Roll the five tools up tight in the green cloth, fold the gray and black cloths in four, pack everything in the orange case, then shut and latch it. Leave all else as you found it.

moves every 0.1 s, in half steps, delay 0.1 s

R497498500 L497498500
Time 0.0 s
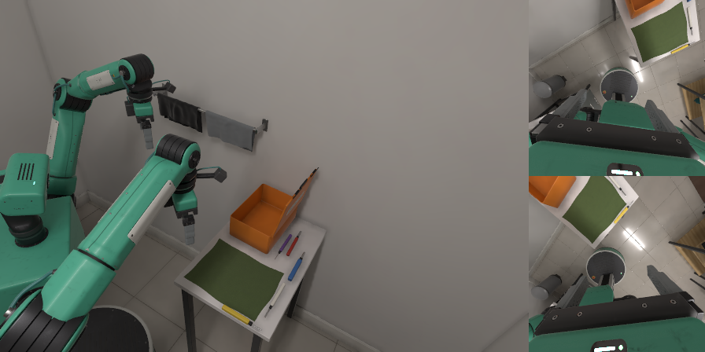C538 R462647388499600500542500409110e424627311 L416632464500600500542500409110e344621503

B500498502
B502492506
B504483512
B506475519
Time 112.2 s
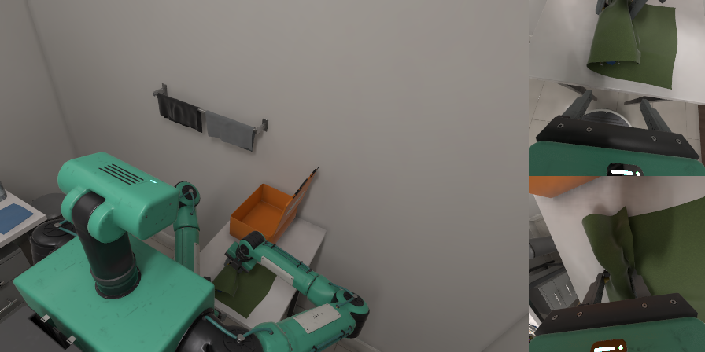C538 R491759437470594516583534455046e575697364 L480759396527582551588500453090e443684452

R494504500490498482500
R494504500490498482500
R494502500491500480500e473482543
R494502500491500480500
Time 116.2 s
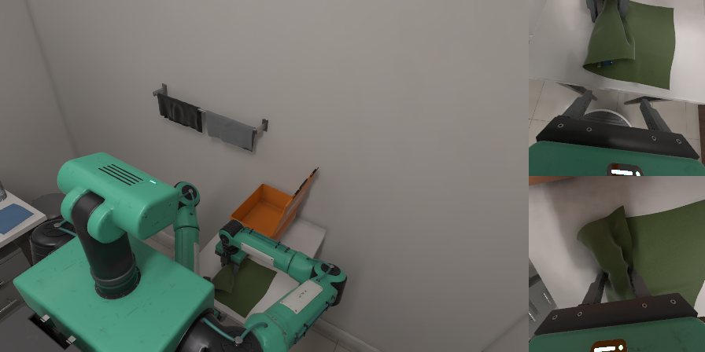C538 R490762438500600500588500452047e562691382 L479759396527582551588500453090e443684452

hold
hold
hold
hold
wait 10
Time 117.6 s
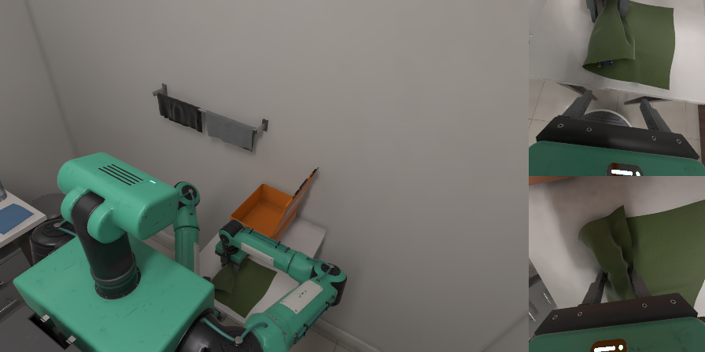C538 R490762438500600500588500452047e562691382 L479759396527582551588500453090e443684452

hold
hold
hold
hold
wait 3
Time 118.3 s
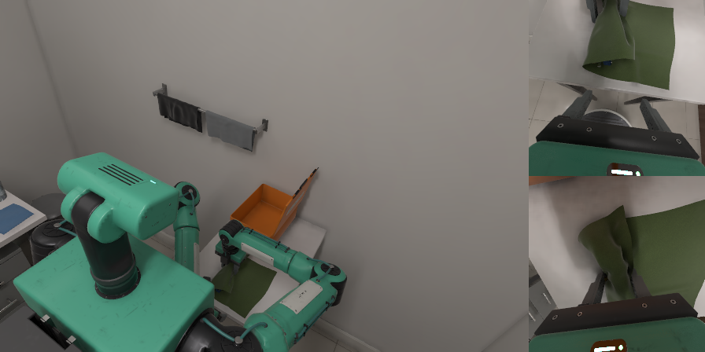C538 R490762438500600500588500452047e562691382 L479759396527582551588500453090e443684452

hold
hold
hold
hold
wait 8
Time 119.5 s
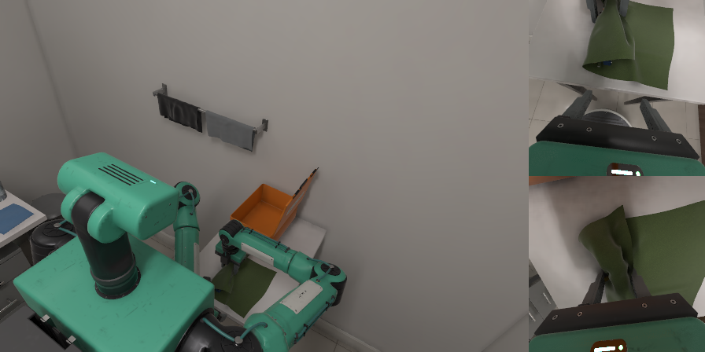C538 R490762438500600500588500452046e562691382 L479759396527582551588500453090e443684452

hold
hold
hold
hold
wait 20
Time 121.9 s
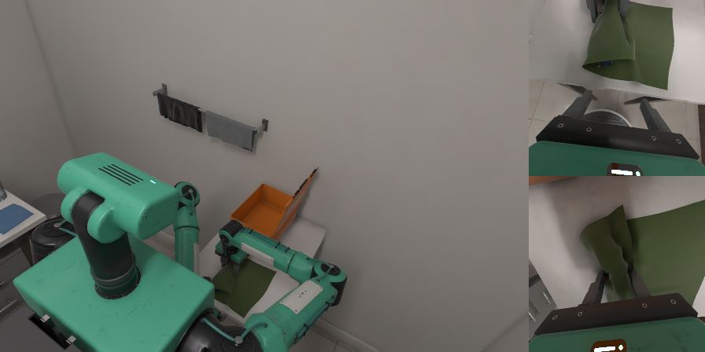C538 R490762438500600500588500452047e562691382 L479759396527582551588500453090e443684452

hold
hold
hold
hold
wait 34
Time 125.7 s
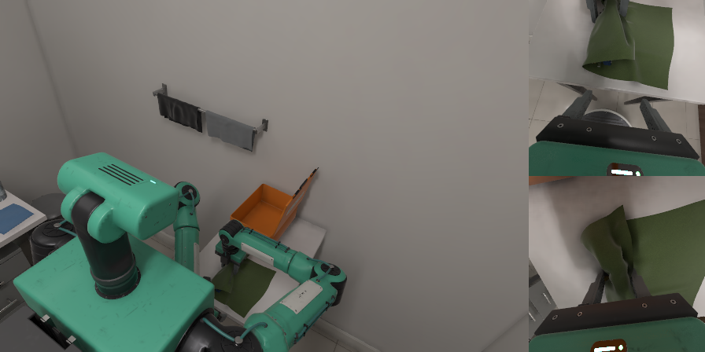C538 R490762438500600500588500452047e562691382 L479759396527582551588500453090e443684452

hold
hold
hold
hold
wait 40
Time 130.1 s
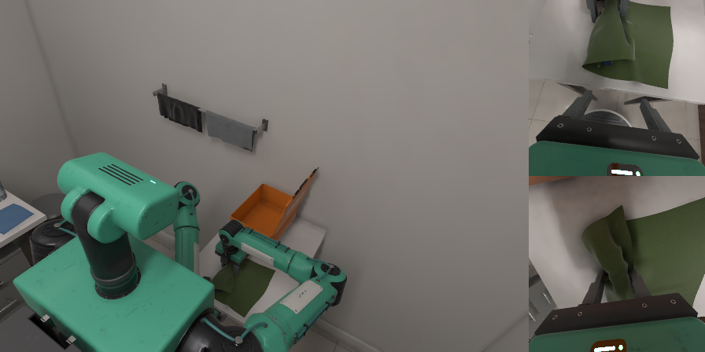C538 R490762438500600500588500452046e562691382 L479759396527582551588500453090e443684452

hold
hold
hold
hold
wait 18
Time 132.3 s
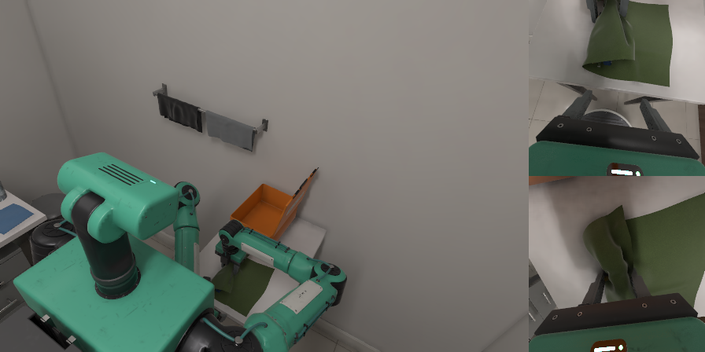C538 R490762438500600500588500452047e562691382 L479759396527582551588500453090e443684452

hold
hold
hold
hold
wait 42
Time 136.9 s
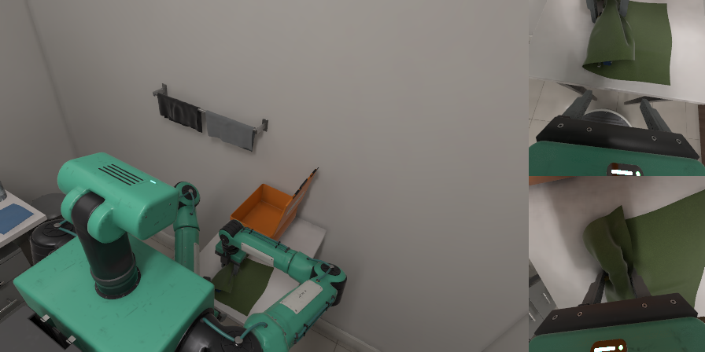C538 R490762438500600500588500452046e562691382 L479759396527582551588500453090e443684452

hold
hold
hold
hold
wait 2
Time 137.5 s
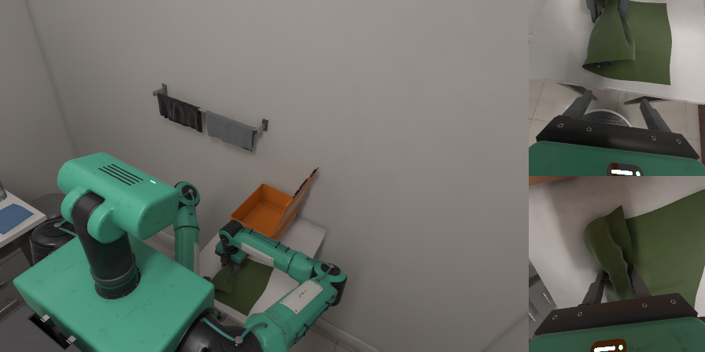C538 R490762438500600500588500452046e562691382 L479759396527582551588500453090e443684452

hold
hold
hold
hold
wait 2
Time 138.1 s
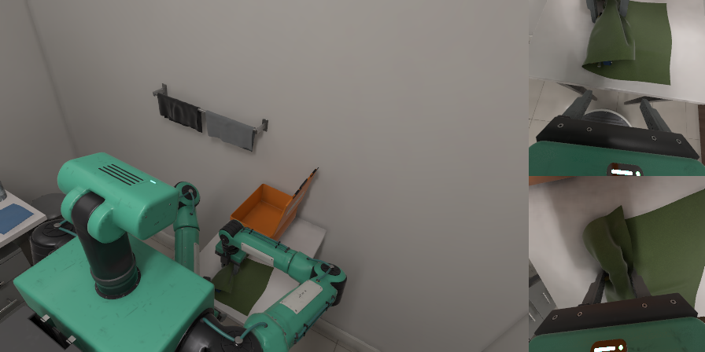C538 R490762438500600500588500452046e562691382 L479759396527582551588500453090e443684452

hold
hold
hold
hold
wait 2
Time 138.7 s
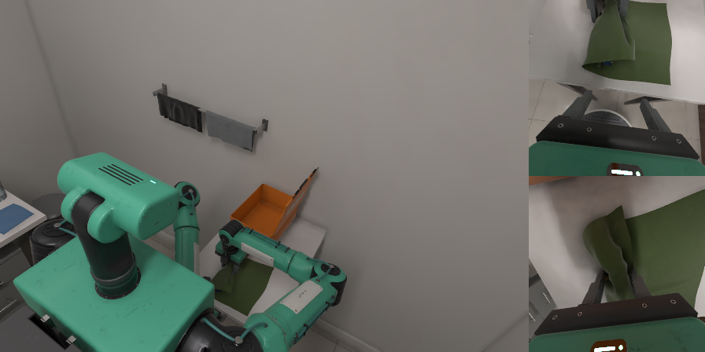C538 R490762438500600500588500452047e562691382 L479759396527582551588500453090e443684452

hold
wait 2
R499500499499500499500
R499500499499500499519
hold
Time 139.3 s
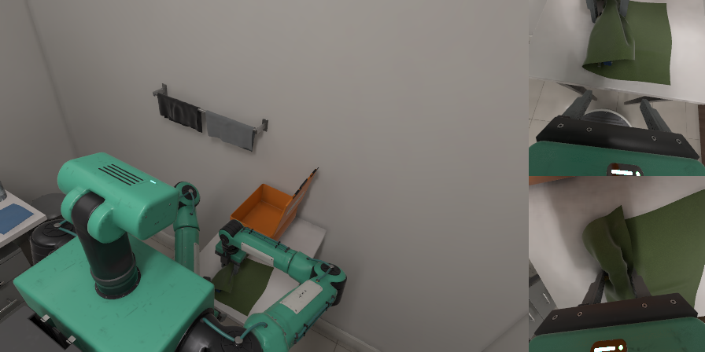C538 R490762438500600500588500452047e562691382 L479759396527582551588500453090e443684452

R499500499
hold
hold
hold
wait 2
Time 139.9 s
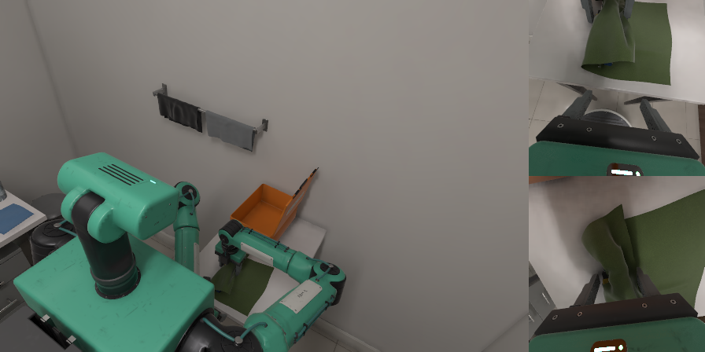C538 R490762438500600500588500453066e562691383 L479759396527582551588500453090e443684452

hold
R497498500
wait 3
R498492496
R498484496500500500503
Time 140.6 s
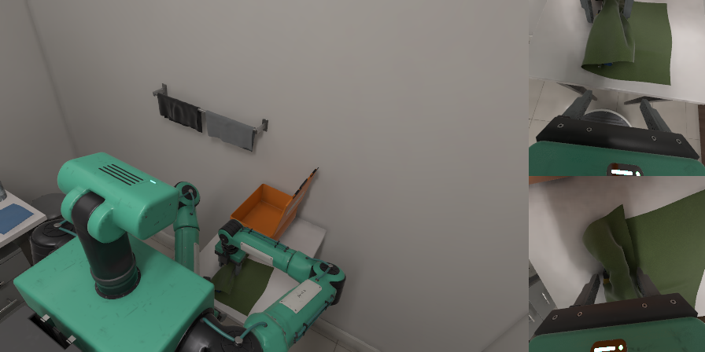C538 R490762438500600500588500453066e562691383 L479759396527582551588500453090e443684452

R499478499
R499478499
R499480499
R499480499
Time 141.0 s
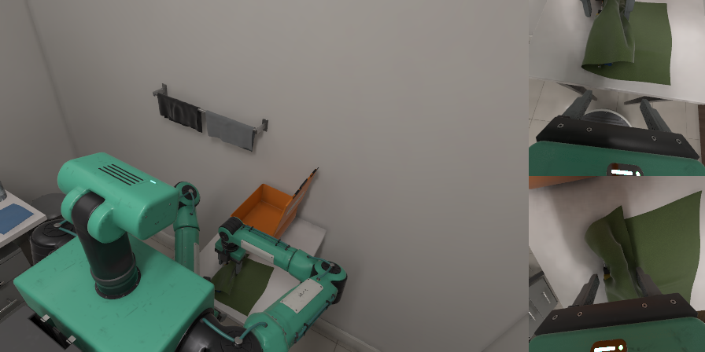C538 R490758438500600500588500452069e562689383 L479759396527582551588500453090e443684452

R499480499
R499478499
R496472510500500497500
R493464521497500494500e481474526
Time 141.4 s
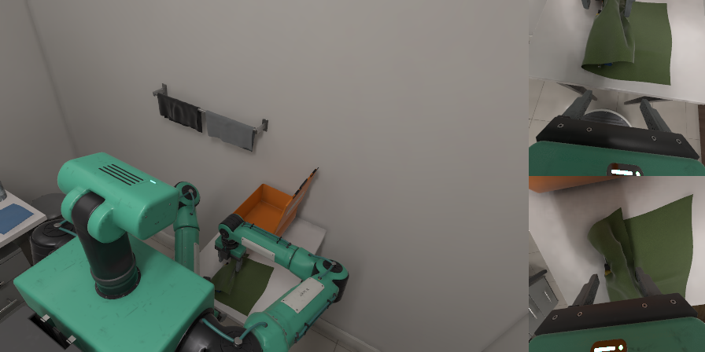C538 R490754438500600500588500452069e563687383 L479759396527582551588500453090e443684452

R492462526496500493500e477470530
R492460526496500493500
R492460526497500494500
R493462524498500493500 L499498499
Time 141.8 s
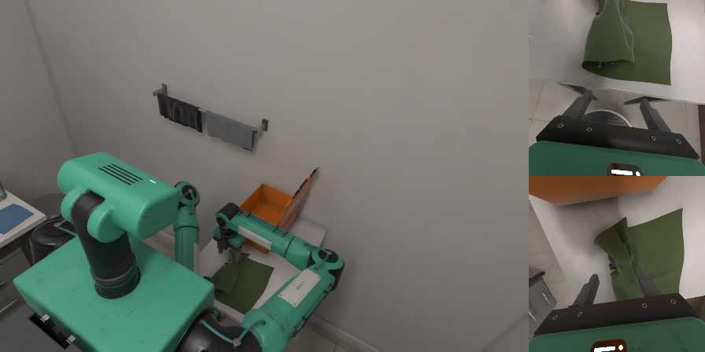C538 R488746443505600497588494453069e559681389 L479759396527582551588500453090e443684452

R496478513
hold
hold
hold
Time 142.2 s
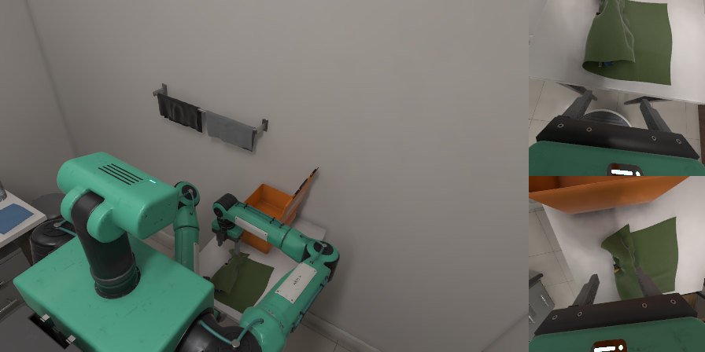C538 R487741447508600496588491453069e556678392 L479759396527582551588500453090e443684452

hold
R507496493503500506496 L485482510490500504492
R514492486506500514500 L469464520480500509500
R518492484509500517496 L465458525478500512492
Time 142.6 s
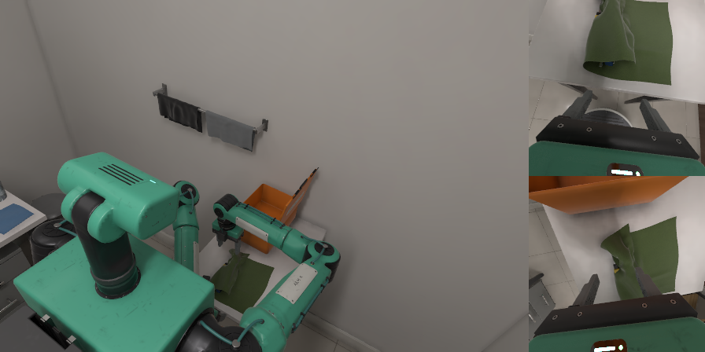C538 R488741446506600497588493453064e557679391 L478757397526584548588500453082e441683454

R517494483509500517500 L464460526478500512500
R519496474510500521496 L461470538478500506492
R523496467513500524500 L460480548479502499500
R526496461515500525496 L459484552479502496496
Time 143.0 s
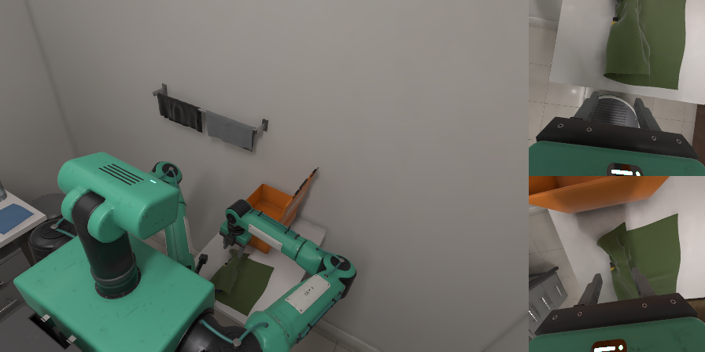C538 R492740442492600504588509453056e568682380 L470749404520592533588498452066e422672466

R525496460513498527500e556518418 L457486553479502496492
R525496460512500525496 L457486553479502496500
R525494463513500524500 L457486553479502496496
R525496463515500525496 L459486555479502496500
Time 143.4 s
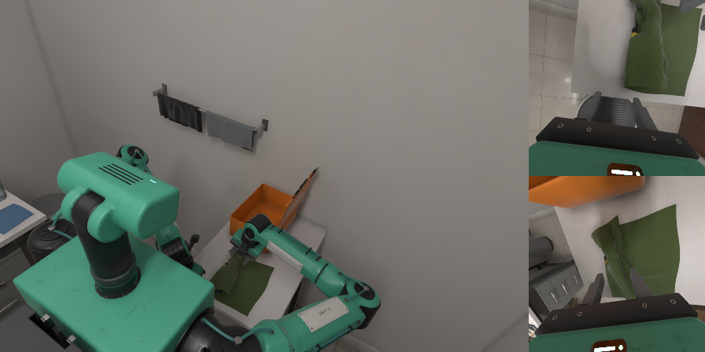C538 R498739434473595514584531455048e580686362 L461746416523596517587487452058e391663472

R526498461513500527500 L459486555479502496496
R526498461513500527496 L459486555479502496500
R525498463515500525500 L459486555479502496500
R509508462513500524500 L463486553483502495500
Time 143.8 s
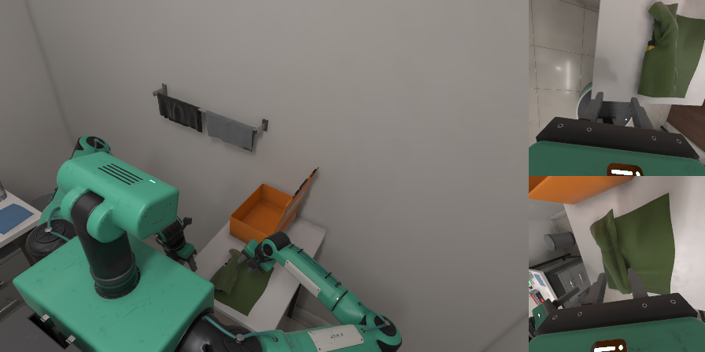C538 R504739426455586524576551459040e589690342 L452743428526596500585477453050e361656469

R492518462512500522496 L470484552487502490495
R486524462512500522500 L471484550487502488500
R488524463513500524500 L469486550487502488497
R486524462512498525500 L469486550488502489500
